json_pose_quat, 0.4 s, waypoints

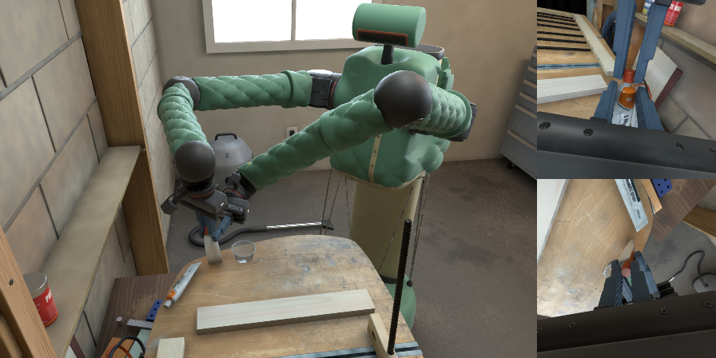R 852 -75 157, -17 -10 -98, 11 -99 8, 13. L 843 -81 126, 95 26 -18, 27 -96 0, 27. Camera 1382 533 771, -67 -53 -52, -62 79 -1
{"right": {"position": [0.852, -0.075, 0.157], "rotation": [0.046, 0.994, 0.050, -0.085], "gripper": 0.013}, "left": {"position": [0.843, -0.081, 0.126], "rotation": [0.086, -0.762, -0.103, -0.634], "gripper": 0.027}}

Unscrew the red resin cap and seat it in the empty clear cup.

{"right": {"position": [0.853, -0.076, 0.157], "rotation": [0.030, 0.964, 0.246, -0.090], "gripper": 0.028}, "left": {"position": [0.843, -0.080, 0.126], "rotation": [0.087, -0.763, -0.103, -0.633], "gripper": 0.025}}
